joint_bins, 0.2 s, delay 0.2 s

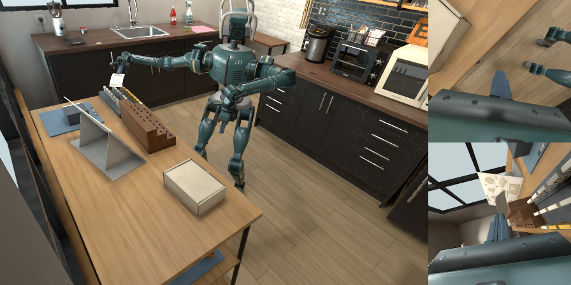R joints 135 125 -105 65 135 -83 11, 262 -684 224, 92 36 -18, -17 -7 -98, 0. L joints 109 27 -111 80 112 -74 -40, 542 118 182, 4 -13 -99, -100 -5 -4, 0. Torso joints 367. Base. Camera 1542 385 875, -77 -23 -60, -34 94 7

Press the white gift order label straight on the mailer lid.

128 128 128 128 128 128 128 0 128 128 128 128 128 128 128 0 128 147 156 118
